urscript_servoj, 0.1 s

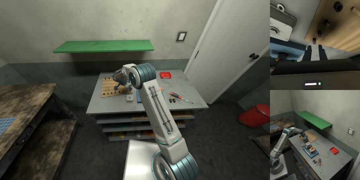R joints -33 48 7 81 -45 55 108, 620 292 51, 37 -34 -86, 67 74 -1, 22. Torso joints 510. Camera 3 161 672, 69 9 -72, 13 -99 0
servoj([-0.5765, 0.8405, 0.1262, 1.4187, -0.7812, 0.9529, 1.8797])
rq_move(204)
set_torso([0.510])

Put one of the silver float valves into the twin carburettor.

servoj([-0.5787, 0.8509, 0.1208, 1.4217, -0.7852, 0.9404, 1.8888])
